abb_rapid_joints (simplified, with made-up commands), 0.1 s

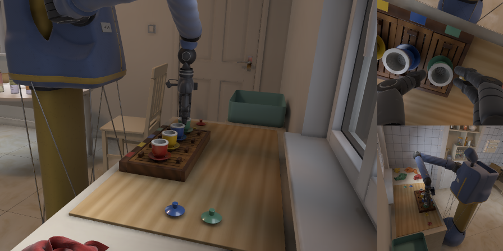R joints 101 33 -116 131 -69 -6 85, 536 -116 120, 0 0 -100, -18 98 0, 64, tips 0 -44 176, 15 43 178, -15 43 178. Torso joints 755. Base. Camera 761 -1348 475, -16 94 -30, 98 18 4
MoveAbsJ [100.8,32.8,-115.8,131.2,-69.0,-6.1,84.9], v10, fine, tool0;
g_MoveTo 64.2;
Set_thumb [0.0,-44.0,176.5];
Set_index [15.2,42.7,178.1];
Set_middle [-15.2,42.6,178.2];
Set_torso [754.7];
Set_base [0.0,0.0,0.0];

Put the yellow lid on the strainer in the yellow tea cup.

MoveAbsJ [101.2,32.9,-115.5,131.4,-69.2,-5.7,85.1], v20, fine, tool0;
g_MoveTo 65.4;
Set_thumb [0.0,-44.9,176.5];
Set_index [15.2,43.4,178.1];
Set_middle [-15.2,43.1,178.3];
